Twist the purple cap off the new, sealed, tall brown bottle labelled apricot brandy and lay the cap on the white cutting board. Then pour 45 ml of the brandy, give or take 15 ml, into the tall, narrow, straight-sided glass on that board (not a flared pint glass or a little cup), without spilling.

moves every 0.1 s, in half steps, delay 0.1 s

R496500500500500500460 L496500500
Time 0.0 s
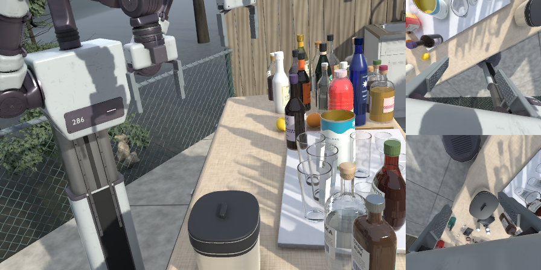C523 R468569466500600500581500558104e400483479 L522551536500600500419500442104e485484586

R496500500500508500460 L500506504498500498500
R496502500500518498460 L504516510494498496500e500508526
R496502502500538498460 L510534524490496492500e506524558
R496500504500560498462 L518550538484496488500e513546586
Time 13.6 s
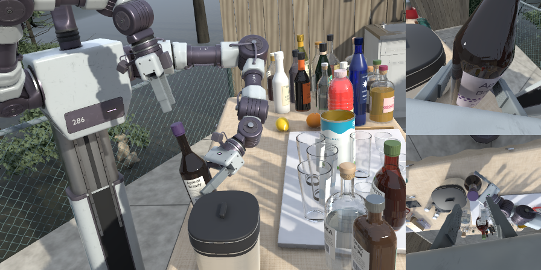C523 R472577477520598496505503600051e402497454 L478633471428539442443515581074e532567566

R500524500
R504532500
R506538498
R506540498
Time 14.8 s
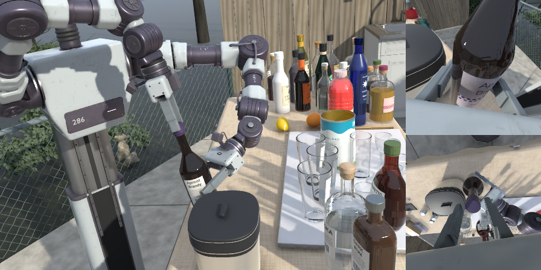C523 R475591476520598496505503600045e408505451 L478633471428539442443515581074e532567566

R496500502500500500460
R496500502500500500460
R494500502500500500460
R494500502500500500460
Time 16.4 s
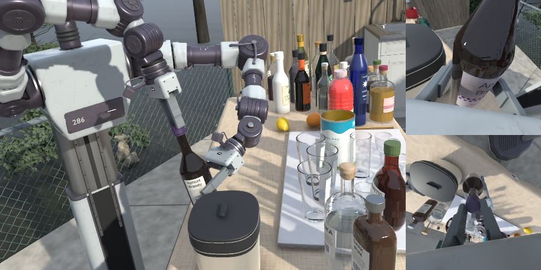C523 R475591476520598496431516571029e406500455 L478633471428539442443515581074e532567566

R496500502476388504500
R496500502476388504500e496482520
R496500500476388504500
R496500500478386502500e496482522
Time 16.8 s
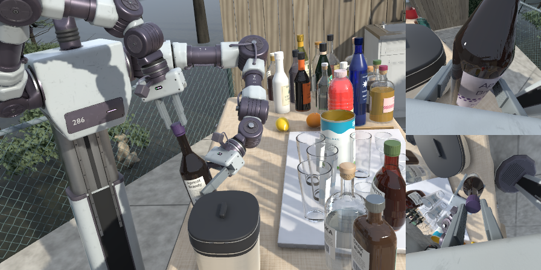C523 R475590476519598496402519496029e406496459 L478633471428538442443515581074e532567566

R496500500478386502500
R496500500476388502500
R498500502476386502500
R498502502478386502500e500486526
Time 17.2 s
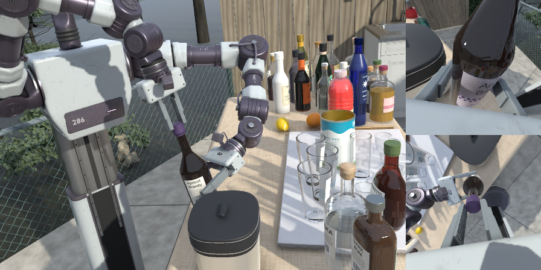C523 R475590476519598496436509424029e404493463 L478633471428539442443515581074e532567566

R498502502478388502500
R498500502478386502500
R498500502478388502500
R498502500478388502500
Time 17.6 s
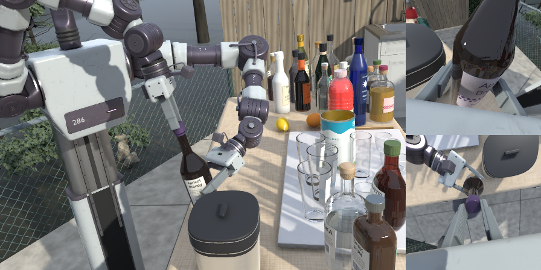C523 R475590476519598496512493401029e404490469 L478633471428538442443514581074e532567566

R498502502478388502500e502498508
R496502502478388504500
R496502502478386504500e504504496
R496502502478388502500
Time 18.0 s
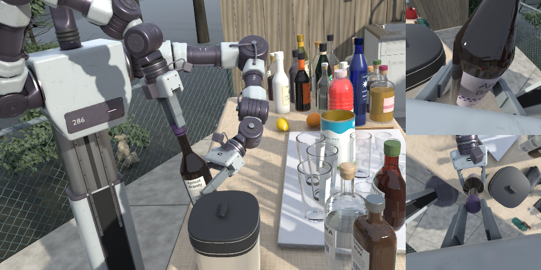C523 R475590476519598496580482442029e404489471 L478633471428538442443515581074e532567566

R498502502478388502500e504506492
R498502502478388504500
R498504502478388504500e504506492
R496504502478394502500
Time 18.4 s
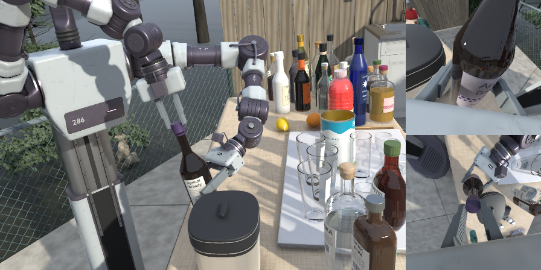C523 R475590476519598496596482521029e404489471 L478633471428538442443515581074e532567566

R496504500486432502500
hold
R496504502500496500500
R496504502
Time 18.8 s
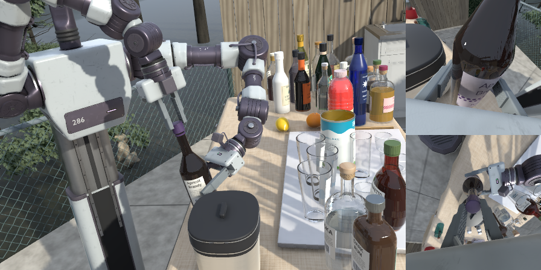C523 R475590476520598496580486558029e403488472 L478633471428539442443515581074e532567566

hold
R496504502500500498519
hold
hold
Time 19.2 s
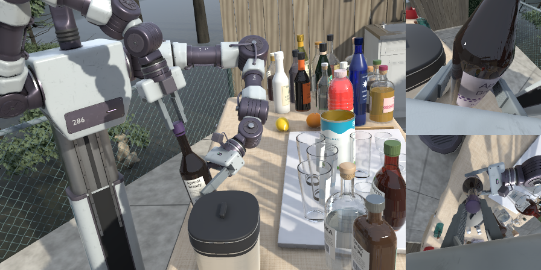C523 R475590476520598496580486559034e404488471 L478633470428538442444515581074e532567566

R496500502500502500500
hold
hold
R494500500
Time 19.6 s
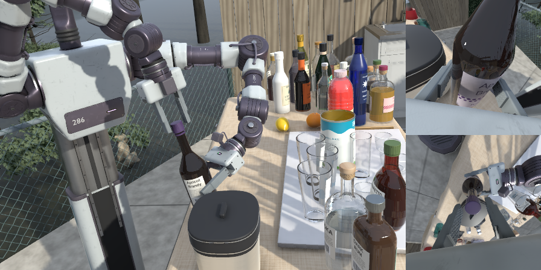C523 R475590476520598496580486558048e404488471 L478633471428538442443515581074e532567566

hold
hold
hold
R496498502510514504500 L498496502
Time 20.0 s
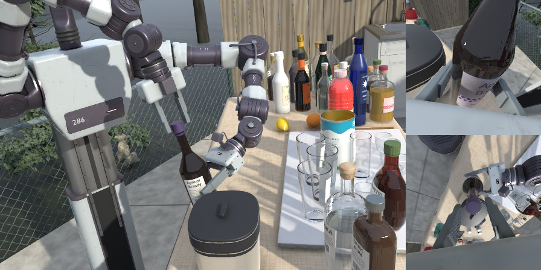C523 R475590476520598496580486558048e403488471 L478633471428539442443515581074e532567566

R494498504522528508500
R494498502530538508500
R494500500536544508500
R496500502542550506500
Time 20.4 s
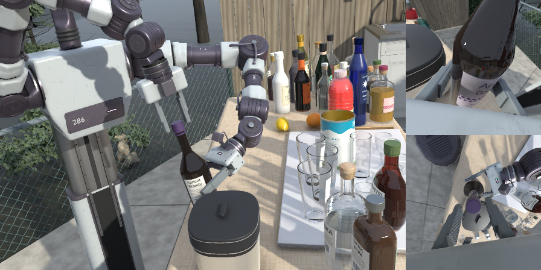C523 R475590477516598508591483538048e403493461 L478633471428539442443515581074e532567566

R496500504546552504500
R496498506550556500500
R496498504552558496500
R496498504550558490500
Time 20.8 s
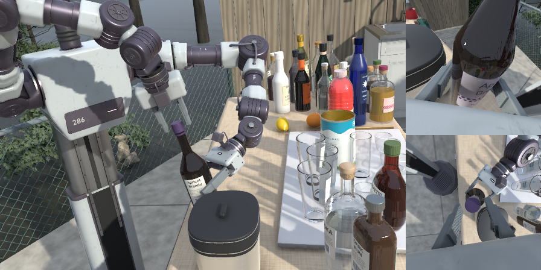C523 R475590477522592534598479493048e395504441 L478633471428539442443515581074e532567566

R498498502550558486500
R498496504548556482500
R498496502544554480500e428572433
R500496502538552478500
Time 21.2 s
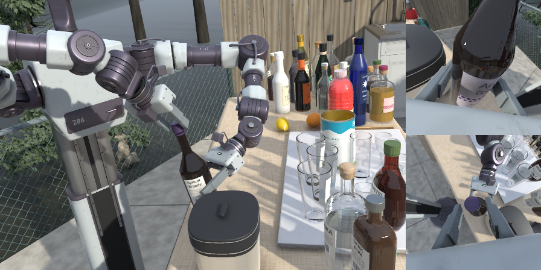C523 R476589477548573549583481448048e380519424 L478633471428539442443515581074e532567566

R498498502534548476500
R498498502528542476500
R498498500522534480500
R498498500512520488500
